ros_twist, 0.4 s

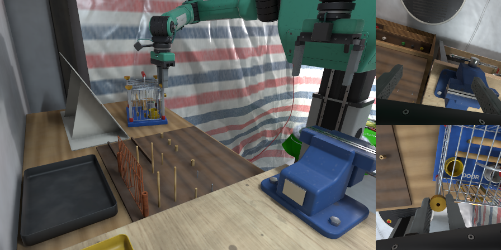R 434 -436 168, 0 0 -100, -4 -100 0, 24. L 323 100 282, 0 0 -100, 0 100 0, 110. Base. Camera 911 373 387, -55 -74 -39, -81 59 2

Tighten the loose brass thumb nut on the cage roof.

right_twist: {linear: {x: 0.001, y: 0.001, z: 0.000}, angular: {x: 0.00, y: 0.01, z: -2.24}}
right_gripper: {position: 0.015}
left_twist: {linear: {x: 0.000, y: 0.000, z: 0.000}, angular: {x: 0.00, y: 0.00, z: 0.00}}
left_gripper: {position: 0.110}
cmd_vel: {linear: {x: 0.000, y: 0.000}, angular: {z: 0.000}}
